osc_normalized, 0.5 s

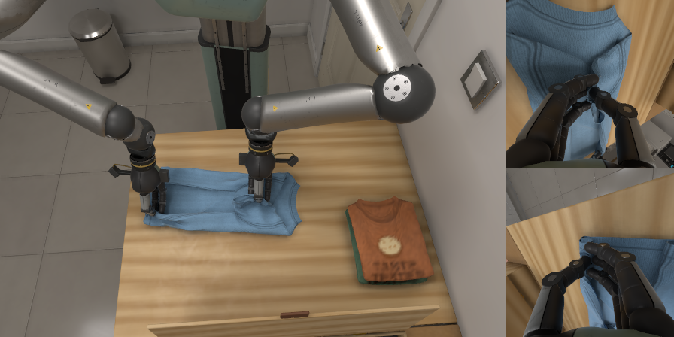R 496 -118 42, 45 3 -89, -89 -8 -45, 0, tips 0 -7 145, 23 2 145, 0 11 147, -23 2 145. L 415 161 46, 44 4 -90, 89 7 44, 0, tips 0 8 146, 23 3 145, 0 -10 148, -23 0 145. Base. Camera 791 221 925, -46 -9 -88, -16 99 -2

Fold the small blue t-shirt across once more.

[-0.031, -0.003, -0.031, 0.012, -0.060, 0.000, 1.00, 0.000, 0.000, 0.000, 0.000, 0.000, 0.000, 0.000, 0.000, 0.000, 0.000, 0.000, 0.000, -0.056, 0.000, -0.056, 0.009, -0.053, -0.003, 1.00, 0.000, 0.000, 0.000, 0.000, 0.000, 0.000, 0.000, 0.000, 0.000, 0.000, 0.000, 0.000, 0.000, 0.000, 0.000]
